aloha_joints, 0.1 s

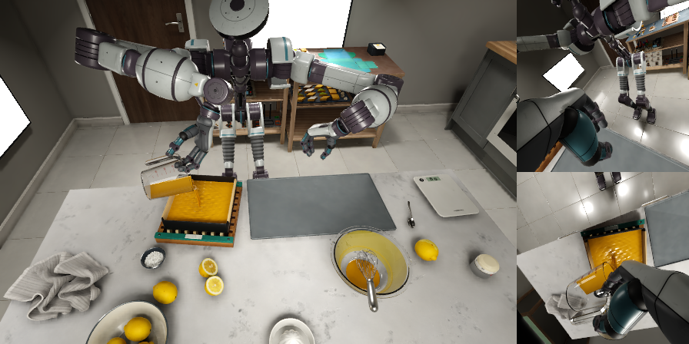R joints 154 38 -114 116 81 -97 -54, 695 -239 299, 59 -77 -26, -9 25 -96, 43, tips 21 30 153, 30 92 154, 6 94 154. L joints 111 62 -71 106 128 -98 -80, 575 272 179, -1 0 -100, 65 76 -1, 31, tips 21 -32 153, 30 -83 155, 6 -83 154. Torso joints 424. Base. Camera 1417 -45 913, -72 7 -70, 10 100 0
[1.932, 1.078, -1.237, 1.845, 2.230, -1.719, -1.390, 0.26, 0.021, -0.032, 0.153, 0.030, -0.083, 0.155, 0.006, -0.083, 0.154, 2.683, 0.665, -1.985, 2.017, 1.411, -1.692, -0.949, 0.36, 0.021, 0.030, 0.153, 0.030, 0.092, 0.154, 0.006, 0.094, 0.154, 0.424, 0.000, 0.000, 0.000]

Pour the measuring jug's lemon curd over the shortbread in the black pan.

[1.932, 1.078, -1.236, 1.847, 2.230, -1.719, -1.389, 0.26, 0.021, -0.032, 0.153, 0.030, -0.083, 0.155, 0.006, -0.083, 0.154, 2.681, 0.625, -2.001, 2.025, 1.389, -1.725, -0.922, 0.23, 0.021, 0.061, 0.143, 0.030, 0.074, 0.150, 0.006, 0.079, 0.150, 0.424, 0.000, 0.000, 0.000]
